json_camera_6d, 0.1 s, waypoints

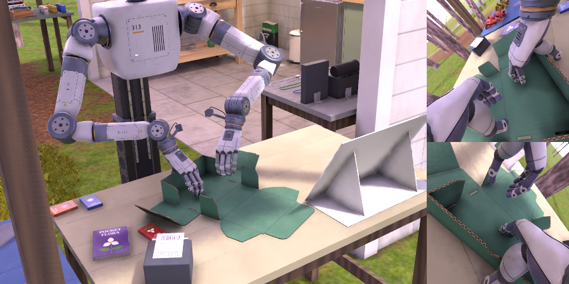R -98 154 1796, -6 89 45, 87 26 -41, 96, tips 16 -8 123, 21 104 125, 4 109 125, -12 107 122, -28 103 103. L 41 93 1780, 5 92 40, 37 -39 85, 38, tips 15 -21 125, 21 -74 125, 4 -73 125, -12 -74 122, -27 -76 109. Base. Camera 880, -5 -91 -40
{"right": {"position": [-0.098, 0.154, 1.796], "rotation": [0.481, -0.366, 0.796, 0.874, 0.262, -0.408], "gripper": 0.096, "thumb": [0.016, -0.008, 0.123], "index": [0.021, 0.104, 0.125], "middle": [0.004, 0.109, 0.125], "ring": [-0.012, 0.107, 0.122], "little": [-0.028, 0.103, 0.103]}, "left": {"position": [0.041, 0.093, 1.780], "rotation": [-0.928, -0.104, 0.358, 0.369, -0.386, 0.845], "gripper": 0.038, "thumb": [0.015, -0.021, 0.125], "index": [0.021, -0.074, 0.125], "middle": [0.004, -0.073, 0.125], "ring": [-0.012, -0.074, 0.122], "little": [-0.027, -0.076, 0.109]}, "base": [0.000, 0.000, 0.000]}

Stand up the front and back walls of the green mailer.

{"right": {"position": [-0.097, 0.155, 1.796], "rotation": [0.481, -0.368, 0.796, 0.875, 0.267, -0.405], "gripper": 0.096, "thumb": [0.016, -0.008, 0.124], "index": [0.021, 0.105, 0.125], "middle": [0.004, 0.108, 0.125], "ring": [-0.013, 0.106, 0.122], "little": [-0.028, 0.104, 0.102]}, "left": {"position": [0.041, 0.095, 1.780], "rotation": [-0.928, -0.105, 0.359, 0.370, -0.387, 0.844], "gripper": 0.038, "thumb": [0.015, -0.020, 0.125], "index": [0.021, -0.074, 0.126], "middle": [0.004, -0.074, 0.125], "ring": [-0.012, -0.074, 0.122], "little": [-0.027, -0.076, 0.109]}, "base": [0.000, 0.001, 0.000]}
